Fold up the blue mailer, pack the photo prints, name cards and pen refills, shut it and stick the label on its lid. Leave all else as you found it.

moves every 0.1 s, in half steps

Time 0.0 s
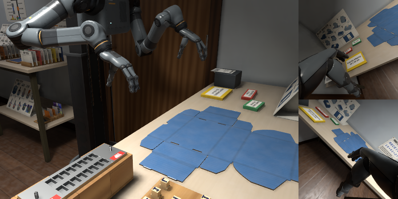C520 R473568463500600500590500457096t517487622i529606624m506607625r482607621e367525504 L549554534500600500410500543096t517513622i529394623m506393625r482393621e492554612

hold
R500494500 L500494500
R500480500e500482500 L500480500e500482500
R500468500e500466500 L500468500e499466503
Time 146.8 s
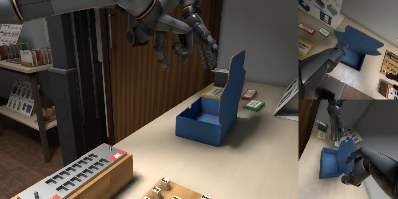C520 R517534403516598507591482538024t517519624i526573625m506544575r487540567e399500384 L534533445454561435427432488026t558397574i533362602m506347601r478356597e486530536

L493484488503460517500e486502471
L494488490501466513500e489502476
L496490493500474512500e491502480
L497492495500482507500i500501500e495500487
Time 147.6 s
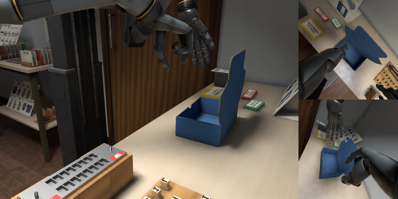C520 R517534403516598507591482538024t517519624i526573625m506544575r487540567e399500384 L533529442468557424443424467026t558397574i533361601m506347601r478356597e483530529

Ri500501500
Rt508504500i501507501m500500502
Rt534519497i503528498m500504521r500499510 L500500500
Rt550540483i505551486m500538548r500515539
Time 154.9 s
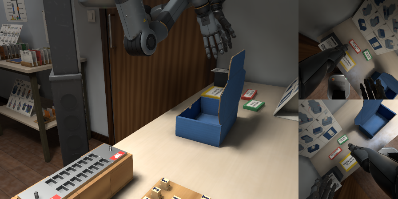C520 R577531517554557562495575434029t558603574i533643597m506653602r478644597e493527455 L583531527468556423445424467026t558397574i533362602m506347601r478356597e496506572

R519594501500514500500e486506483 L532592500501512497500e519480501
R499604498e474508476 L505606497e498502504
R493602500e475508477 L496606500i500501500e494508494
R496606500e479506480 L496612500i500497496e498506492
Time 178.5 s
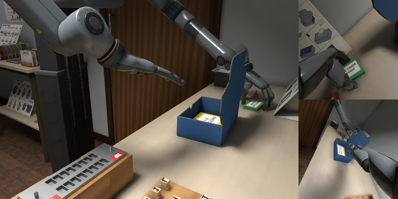C520 R495554389515598509585482550029t558603574i533642596m506653601r478644597e407448365 L607594476500600500426500567069t517496624i527410625m506410625r484410621e528502542

Lt500489500i499511500m500511500r501511500
Lt500498500i500501500m500501500r500505500
Lt500493500i500501500r500501500
Lt500486499i500503499m500500499r500501500
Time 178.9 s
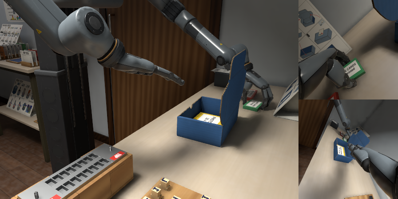C520 R495554389515598509585482550029t558603574i533642596m506653601r478644597e407448365 L607594476500600500426500567056t517490624i527418625m506418625r484419621e528502542

Lm500502499
Lt500486498i500507499m500506499
Li499508500
Lt500487499
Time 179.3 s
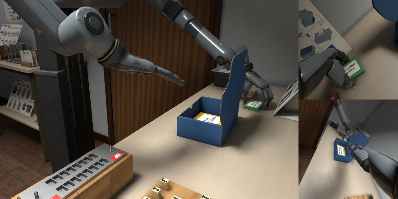C520 R495554389515598509585482550029t558603574i533642596m506653601r478644597e407448365 L607594476500600500426500567053t517488624i527418624m506418624r484418621e528502542

hold
hold
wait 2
L500496500
L500486500
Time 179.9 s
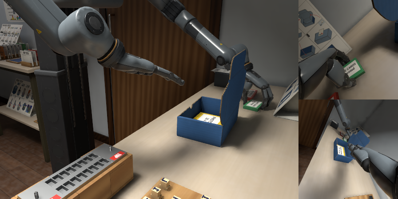C520 R495554389515598509585482550029t558603574i533642596m506653601r478644597e407448365 L607594476500600500426500567053t517488624i527419625m506418624r484418621e528502542

L500470500
L500442500
L498414501
L497402499e515460554
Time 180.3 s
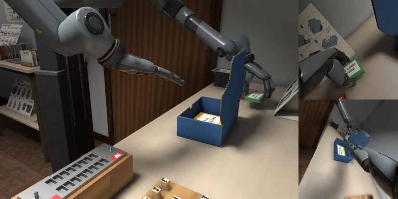C520 R495554389515598509585482550029t558603574i533642596m506653601r478644597e407448365 L607584476500600500426500567053t517488624i527419625m506418624r484418621e529498550

L497402499
L499402498
L499408498
L500440500
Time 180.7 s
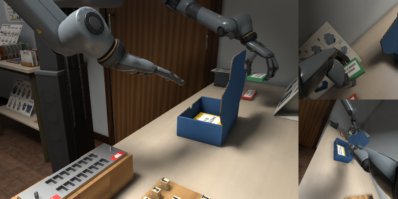C520 R495554389515598509585482550029t558603574i533642596m506653601r478644597e407448365 L607563476501600500426501567053t517488624i527419625m506418624r484418621e531490559

hold
hold
R500500500 L500500500
L495500503501504502500
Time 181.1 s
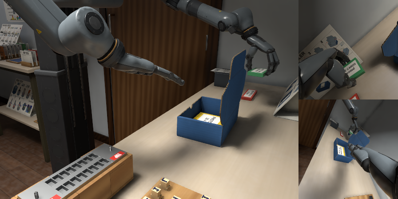C520 R495554389515598509585482550029t558603574i533642596m506653601r478644597e407448365 L607558476500600500426500567053t517488624i527419625m506418624r484418621e532489560

L473504525500516500500
L449508548500528500500
L435512560500534500500
L431510556500536500500
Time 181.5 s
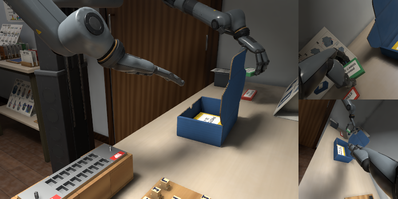C520 R495554389515598509585482550029t558603574i533642596m506653601r478644597e407448365 L598560484500600500439500579053t517488624i527419625m506418624r484418621e528485571

L424510544501538502500e481462555
L416508527499538503500e483462547
L407506507499536503500t502486499m500504500r500502499e484470537
L399504493501536502500
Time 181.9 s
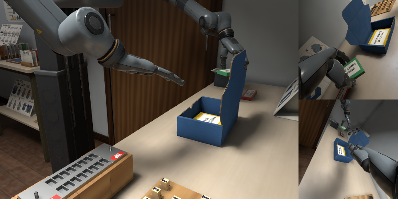C520 R495554389515598509585482550029t558603574i533642596m506653601r478644597e407448365 L580562491500600500462500593053t517488624i527419625m506418625r484419621e524478581

L399502477501536502500
L404504461501536502500
L422506437499532503500
L443510417499526503500
